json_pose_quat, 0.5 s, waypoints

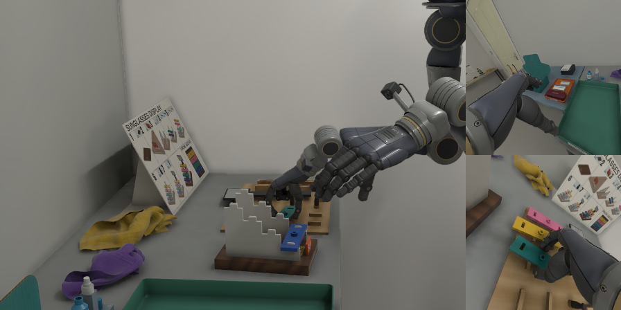R 493 -278 832, 2 -1 -100, 88 -48 3, 46, tips 15 16 124, 24 77 125, 6 76 125, -10 40 66, -22 39 59. L 512 352 1100, 46 -15 -87, -80 -49 -34, 96, tips 15 12 123, 21 -106 124, 4 -106 125, -13 -107 122, -28 -104 102. Base. Camera 791 1337 1438, -10 -96 -26, -99 11 -4
{"right": {"position": [0.493, -0.278, 0.832], "rotation": [0.011, 0.860, 0.510, 0.007], "gripper": 0.046, "thumb": [0.015, 0.016, 0.124], "index": [0.024, 0.077, 0.125], "middle": [0.006, 0.076, 0.125], "ring": [-0.010, 0.040, 0.066], "little": [-0.022, 0.039, 0.059]}, "left": {"position": [0.512, 0.352, 1.100], "rotation": [0.056, -0.829, 0.500, -0.246], "gripper": 0.096, "thumb": [0.015, 0.012, 0.123], "index": [0.021, -0.106, 0.124], "middle": [0.004, -0.106, 0.125], "ring": [-0.013, -0.107, 0.122], "little": [-0.028, -0.104, 0.102]}, "base": [0.000, 0.000, 0.000]}

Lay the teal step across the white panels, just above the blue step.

{"right": {"position": [0.493, -0.279, 0.831], "gripper": 0.031, "thumb": [0.015, 0.023, 0.124], "index": [0.024, 0.067, 0.125], "middle": [0.006, 0.068, 0.125], "little": [-0.021, 0.040, 0.059]}}
